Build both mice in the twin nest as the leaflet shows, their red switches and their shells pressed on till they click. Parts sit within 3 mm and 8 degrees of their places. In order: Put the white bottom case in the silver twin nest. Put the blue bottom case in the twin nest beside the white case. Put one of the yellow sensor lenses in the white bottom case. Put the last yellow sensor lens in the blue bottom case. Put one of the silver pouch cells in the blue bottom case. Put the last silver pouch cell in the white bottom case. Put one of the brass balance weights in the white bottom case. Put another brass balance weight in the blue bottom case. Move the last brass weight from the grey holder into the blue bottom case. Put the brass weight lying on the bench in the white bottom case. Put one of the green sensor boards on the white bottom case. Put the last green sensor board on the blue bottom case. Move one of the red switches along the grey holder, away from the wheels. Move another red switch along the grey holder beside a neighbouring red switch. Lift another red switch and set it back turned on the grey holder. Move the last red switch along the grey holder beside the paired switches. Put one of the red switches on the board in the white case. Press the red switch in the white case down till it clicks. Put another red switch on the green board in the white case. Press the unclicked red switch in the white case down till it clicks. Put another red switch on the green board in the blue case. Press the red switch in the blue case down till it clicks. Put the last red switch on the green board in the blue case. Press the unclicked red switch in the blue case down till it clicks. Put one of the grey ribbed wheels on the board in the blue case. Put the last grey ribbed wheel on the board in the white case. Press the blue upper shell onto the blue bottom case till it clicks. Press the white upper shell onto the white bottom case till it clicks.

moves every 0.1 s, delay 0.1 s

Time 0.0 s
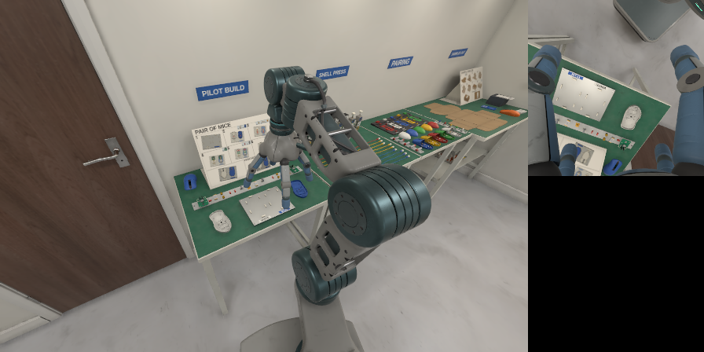C541 R510597357500600500401500485160t500407658i593500658m500593658r407500658e537553294

hold
B503500504
B512500515
B524501530
R498501502 B535501544
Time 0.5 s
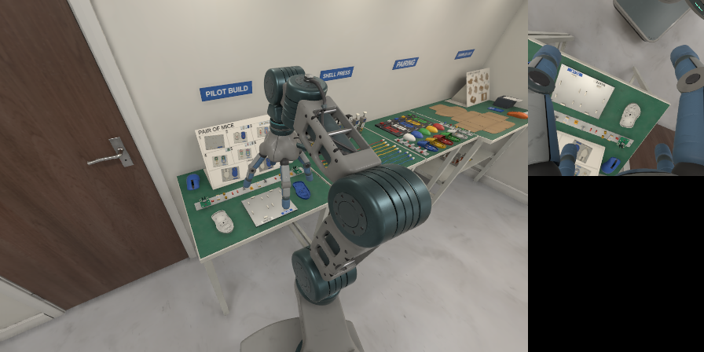C541 R510597357500600500401500485160t500407658i593500658m500593658r407500658e538553293

B544502554
B551503562
B555504568
B557504569
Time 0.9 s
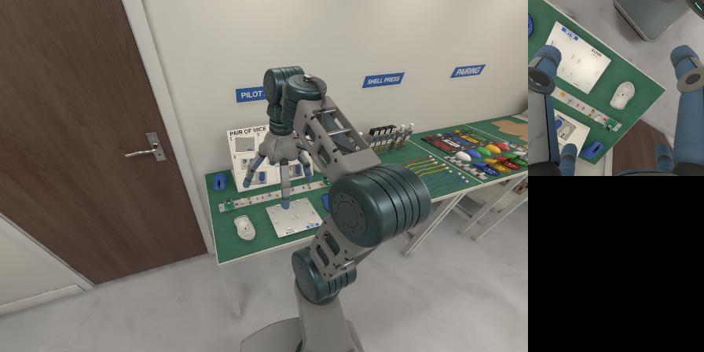C541 R509597357500600500401500485160t500407658i593500658m500593658r407500658e539553291

B557504567
B554503564
B549503558
B541502550
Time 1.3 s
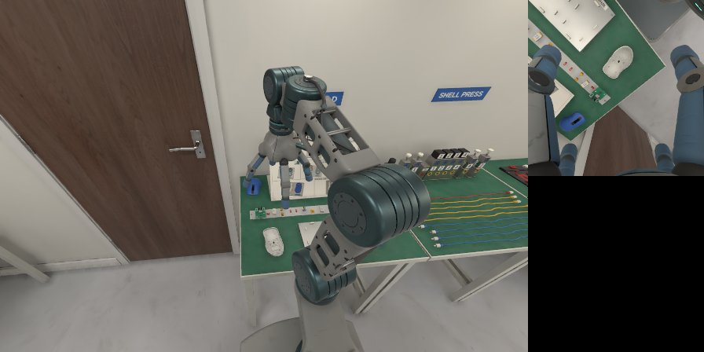C541 R510597357500600500401500485160t500407658i593500658m500593658r407500658e539553291

B532502538
B521501524
B510501510
R502499499
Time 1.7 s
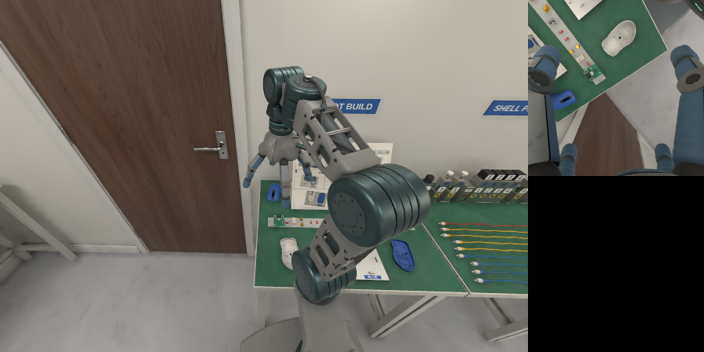C541 R510597357500600500401500485160t500407658i593500658m500593658r407500658e538552293

hold
hold
hold
Ri501500499r499500499 B500500500
Ri508500496r492500496
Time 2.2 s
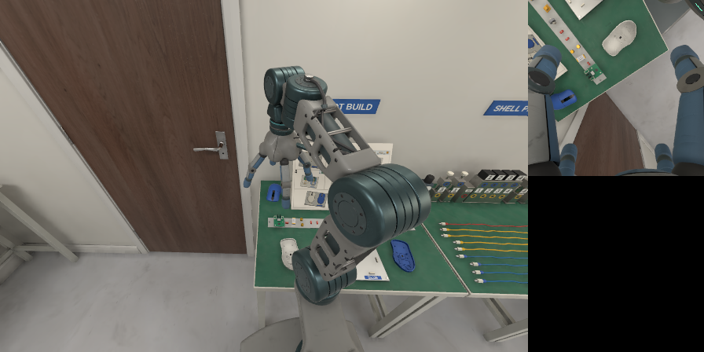C541 R510597357500600500401500485160t500407658i593500658m500593658r407500658e537553294

Ri518500491r482500491
Ri526500484r474500484
Ri520500487r480500487
Ri514500490r486500490
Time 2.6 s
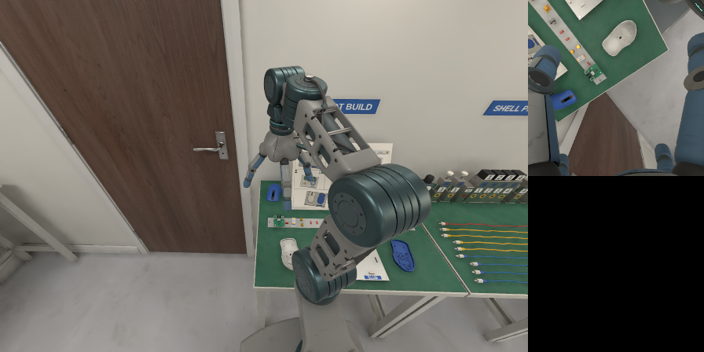C541 R510597357500600500401500485160t500407658i613500647m500593658r387500647e537553294

Ri508500493r492500493
hold
Ri502500498r498500498
R501501500t500509500m500491500
R502505499t500512500m500488500
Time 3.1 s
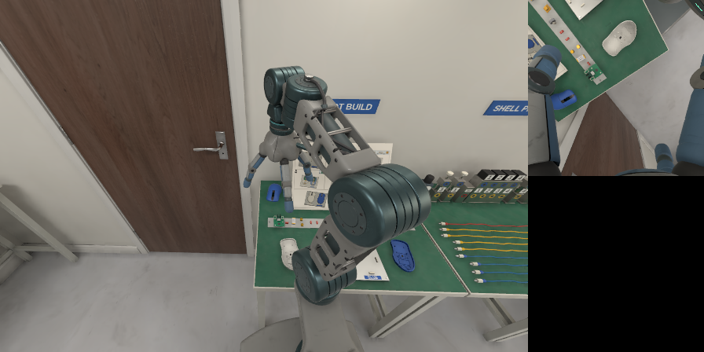C541 R510597357500600500401500485160t500407658i624500638m500593658r376500638e537553294

R502509498t500511500m500489500
R503512496500501500500t500511499m500490499
R504515496t500511500m500489500
R506518495500501500500t500511500m500489500
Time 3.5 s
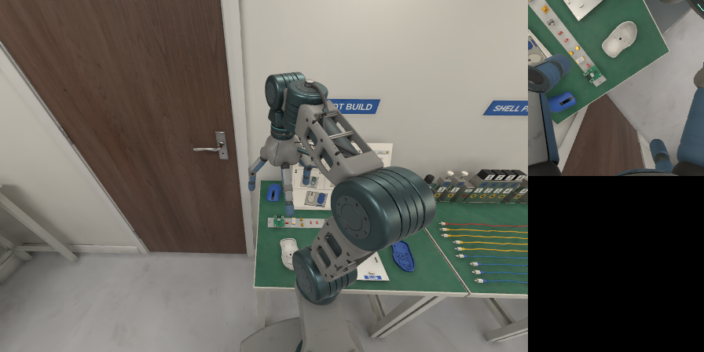C541 R511600357500600500401500486140t500421658i624500638m500580658r376500638e538553292

R506520495500501500500t500512500m500489500
R506522494500502500500t500511500m500489500
R507523494t500511500m500489500
R508523494500501500500t500512500m500489500
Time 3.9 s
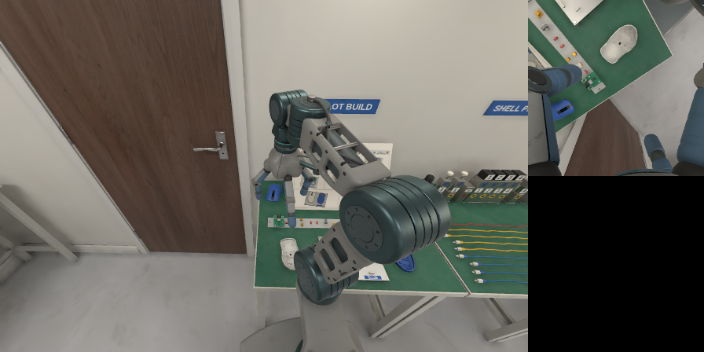C541 R513609354500600500401500488112t500436658i624500638m500567658r376500638e541554289

R507523495500501500500t500512500m500489500
R506524494500502500500t500505500m500488500
R507523494t500504500m500495500
R507523494500501500500m500495500
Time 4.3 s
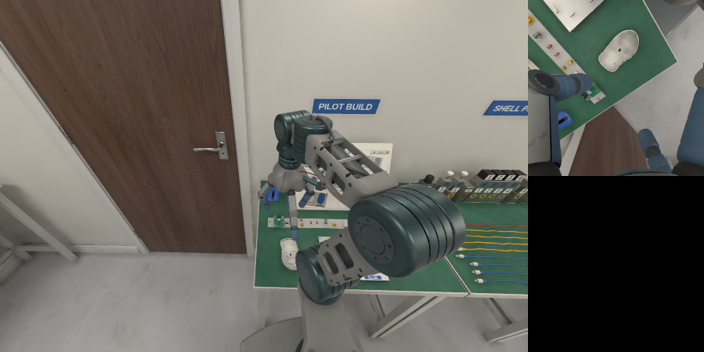C541 R516620352500600500401500490086t500449658i624500638m500554658r376500638e543555285

R507523495500502500500t500504499i499500501m500496499r501500501
R507523494t500501500i501500500m500497500r499500500
R507523494500501500500
R507524494500501500500
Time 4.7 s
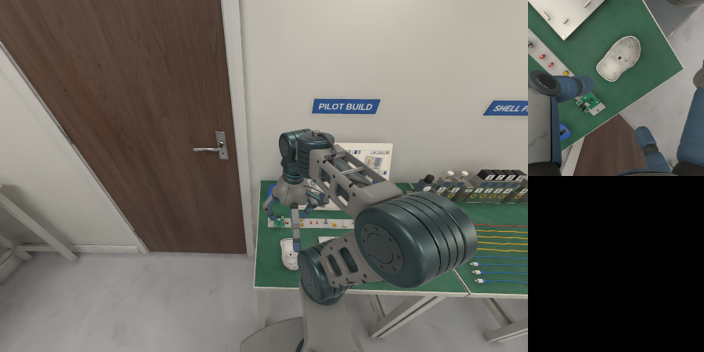C541 R519628350500600500400500492078t500452657i624500638m500549657r376500638e545555283

R506524495
R506522494501502500500
R506521495
R505519496500501500500
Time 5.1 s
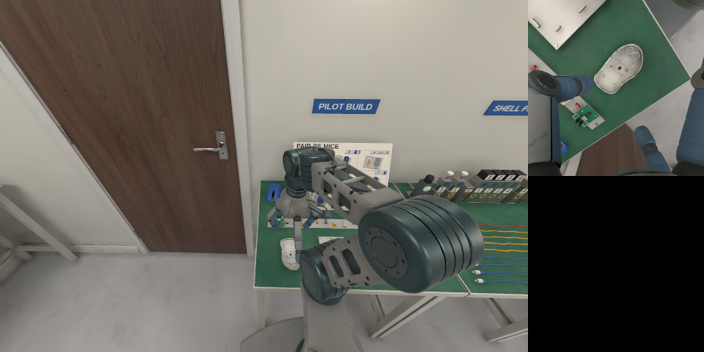C541 R522640347500600500400500494078t500451658i625500637m500548658r375500637e545556281

R504517497
R503514497
R503512497500501500500e509498506
R502512499e519496512
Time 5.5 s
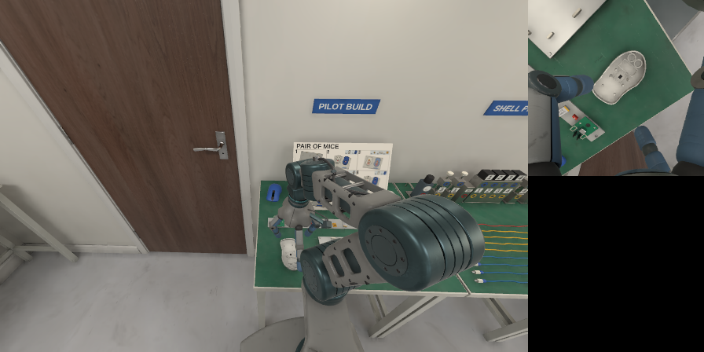C541 R524648345500600500400500495078t500451658i625500637m500548658r375500637e545555282

R502512499e520495515
R501511499e514496513
R501510498e508497510
R501509499e504498507
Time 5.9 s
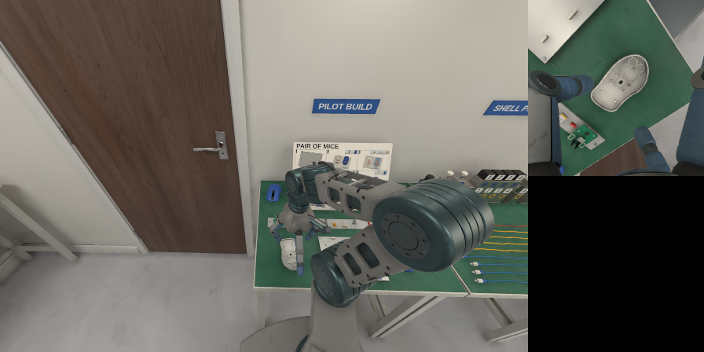C541 R524653345500600500400500496078t500451658i625500637m500548658r375500637e552554288

R500506500e502498504
hold
hold
hold
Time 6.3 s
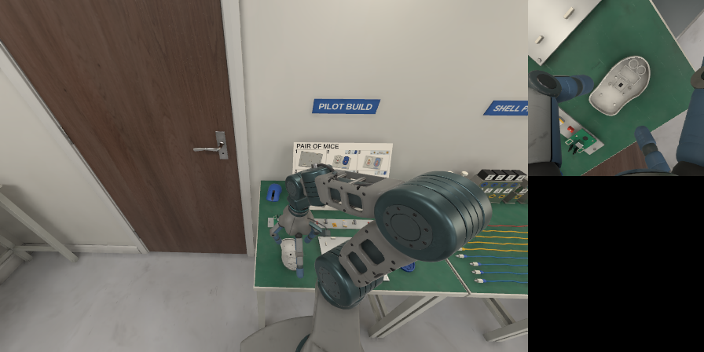C541 R525655345500600500400500496078t500451658i625500637m500548658r375500637e553553290

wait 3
R500509499t500501500e503498509
R499519498e503496518
R499525498500501500500e499497522
R498527498e496499523
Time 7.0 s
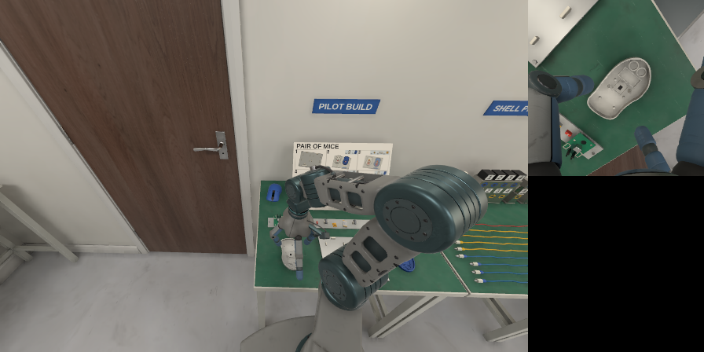C541 R524659344500600500400500496078t500452658i625500637m500548658r375500637e554552294

R499526498e494500521
R500522499e493501518
R500516499e494502513
R499510500e496502508
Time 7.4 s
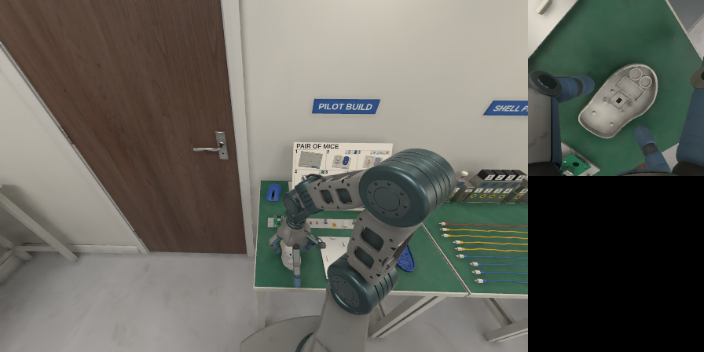C541 R524670344500600500400500496077t500452658i625500637m500548658r375500637e551552303

R500505500
hold
hold
Rt500505500m500494500
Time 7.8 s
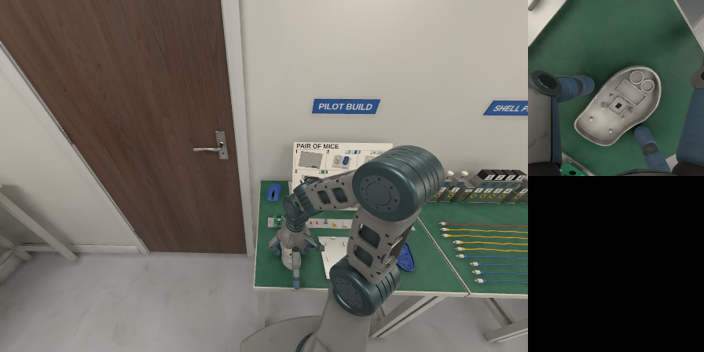C541 R524673344500600500400500496077t500452658i625500637m500549658r375500637e550553305

hold
Rt500505500
Rt500505500m500494500
Rt500505500m500494500
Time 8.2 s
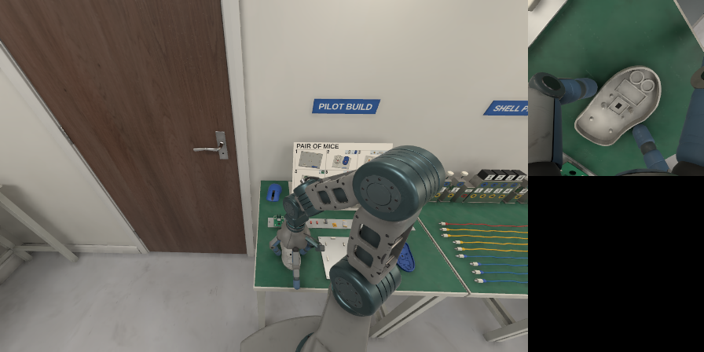C541 R524673344500600500400500496069t500457658i625500637m500545658r375500637e550553305

Rt500506500m500494500
Rt500506500m500494500
Rt500501500m500497499
Rt500503499i499500501m500493498r501500501
Rt500505498i495500504m500489497r505500504
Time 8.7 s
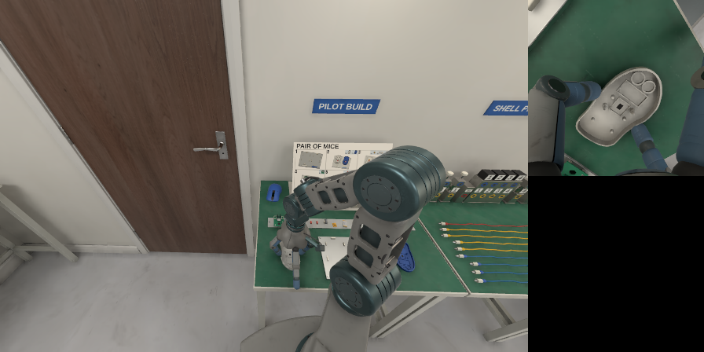C541 R524673344500600500400500496061t500462658i625500637m500542658r375500637e550553305

Ri493500506r507500506
Ri493500506m500489497r507500506
Ri493500505r507500505
Ri493500505r507500505
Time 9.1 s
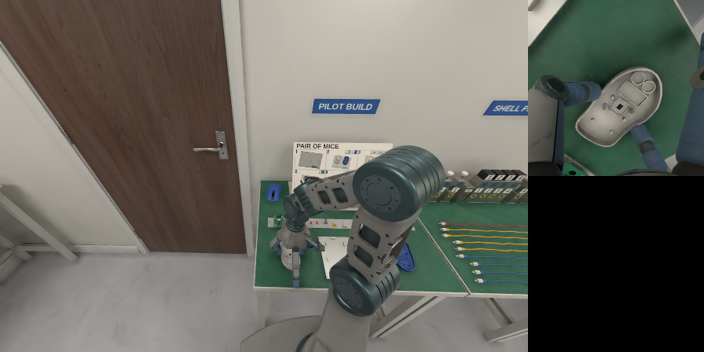C541 R524673344500600500400500496059t500463657i618500643m500541658r382500643e550553305

Ri493500505m500490498r507500505
R501495500i493500505r507500505
R503484500i493500505r507500505
R512478500500501500500i493500504r507500504e522498481
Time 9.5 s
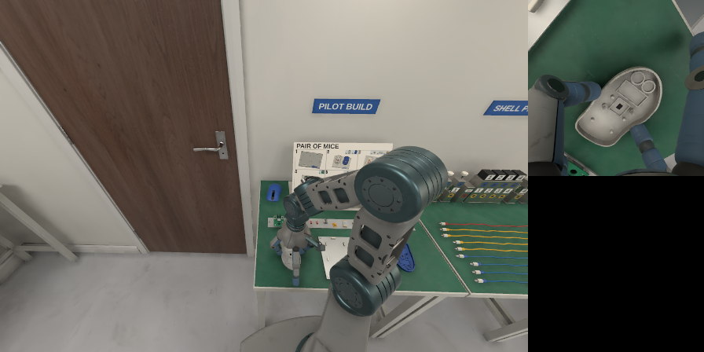C541 R524671343500600500400500496059t500462657i609500649m500541658r391500649e551552304

R526479499500503500500e528499478
R540485499500505500500e529500478
R548493499500506500500i498500501r502500501e527501480
R553498498500506500500e523501482
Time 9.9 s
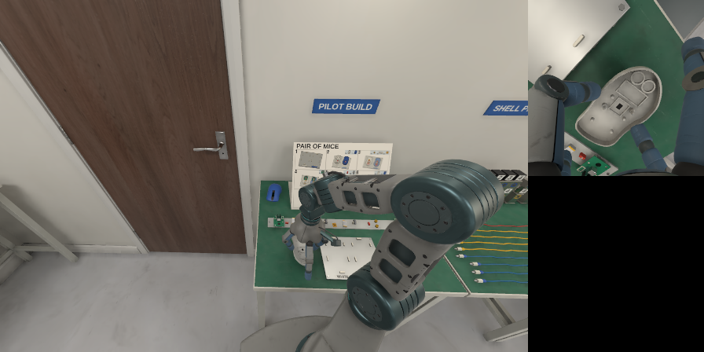C541 R537664343500600500400500502059t500462657i604500653m500541658r396500653e562552295

R555500498500506500500e519501484
R550501499500505500500
R543503499500505500500
R533505499500504499500
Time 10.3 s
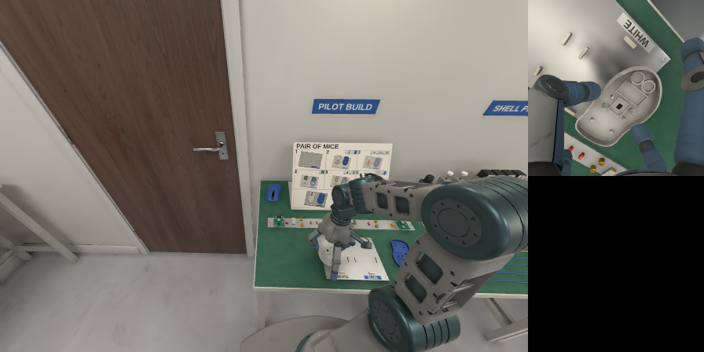C541 R559664343499600500400499510059t500462657i603500653m500541658r397500653e570553289

R521509499500502499500
R511508500500501499500
R505504500
hold
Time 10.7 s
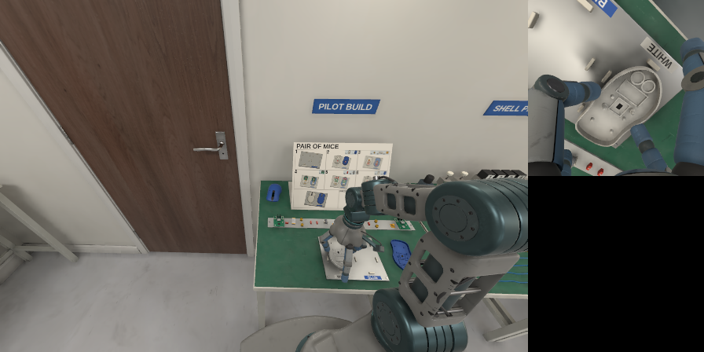C541 R567667342500600500401500513059t500462657i603500653m500541658r397500653e572553289

hold
hold
R499500500
hold
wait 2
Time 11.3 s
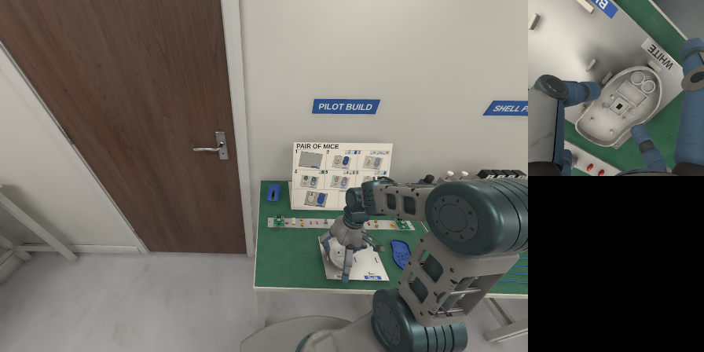C541 R567667342500600500401500513059t500462657i603500653m500541658r397500653e572553289

R499501500500501500500
R499503500
R499504500
R500504500
R500504499
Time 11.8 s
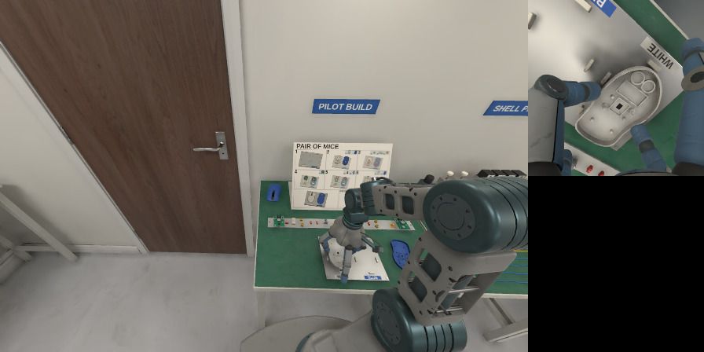C541 R567668342500600500401500514059t500462657i603500653m500541658r397500653e572553290

R500505500
R500505500
R500504500
R500502500
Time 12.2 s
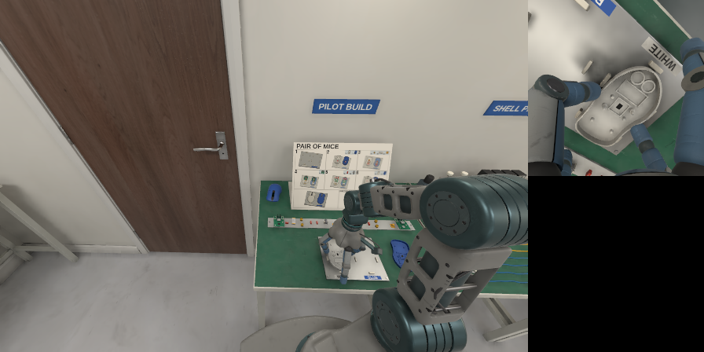C541 R567670342500600500401500514059t500462657i603500653m500541658r397500653e572553292

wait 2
Rt500503499m500496499
Rt500501500m500501500
Rt500498500m500502500
Rt500496500m500504500
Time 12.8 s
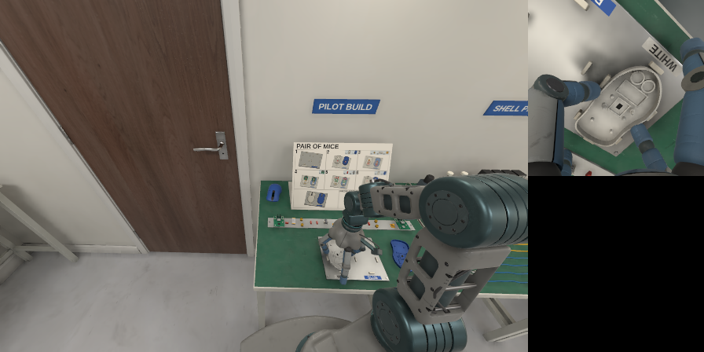C541 R567670342500600500401500514061t500462658i603500653m500541658r397500653e572554292

Rt500495500m500504500
Rm500504500
Rm500504500
Rm500504500
Rt500499500
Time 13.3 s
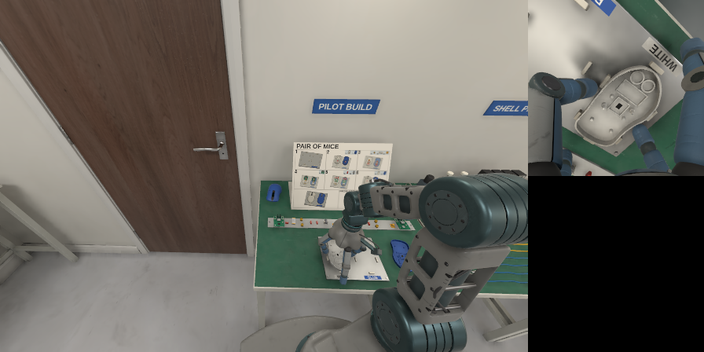C541 R567671342500600500401500514069t500457657i603500653m500545657r397500653e572554292

hold
Rm500502501
hold
Rm500501501
R500495500t500501500
R501485500
R507477500t500499500i509500495m500498500r491500495
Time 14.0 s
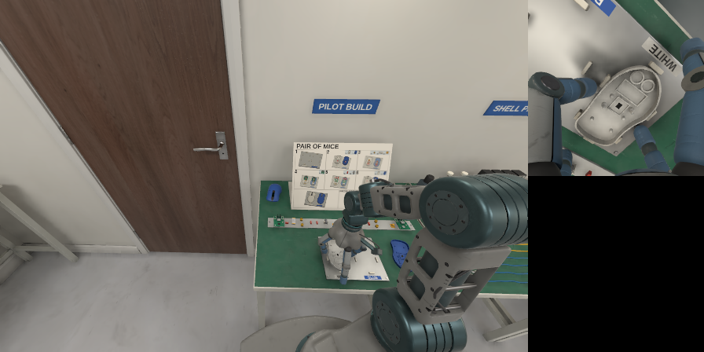C541 R567670342500600500401500514072t500456657i603500653m500547658r397500653e572553292

R517475500500501500500t500499500i514500491m500497499r486500491
R530481500t500495500i514500490m500501499r486500490
R542488500500502500500i512500491r488500491
R548495500500502500500i509500493r491500493e514503497
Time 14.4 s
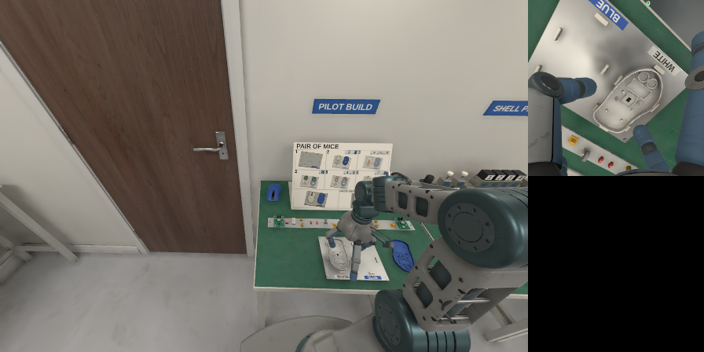C541 R574660342500600500401500514072t500455657i614500646m500546658r386500646e574552284

R551498500500502500500i506500495r494500495
R552500499500502500500i503500497r497500497
R551500500500502500500
R551501500500502499500i501500499r499500499
